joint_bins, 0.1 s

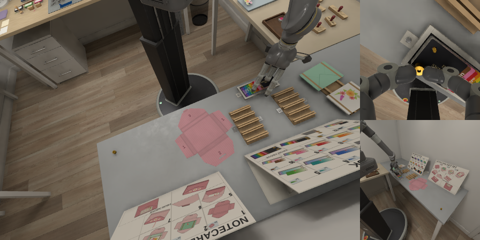R joints -36 66 -36 109 66 41 26, 537 42 841, -1 2 -100, -1 -100 -2, 7, tips 0 -17 158, 30 104 172, 0 14 160, -30 113 167. Torso joints 925. Base. Camera 562 -574 1516, -35 26 -90, 81 57 -16

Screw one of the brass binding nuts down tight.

124 132 122 127 130 136 165 0 128 128 128 128 128 128 128 128 128 128 128 128 128 128 128 128
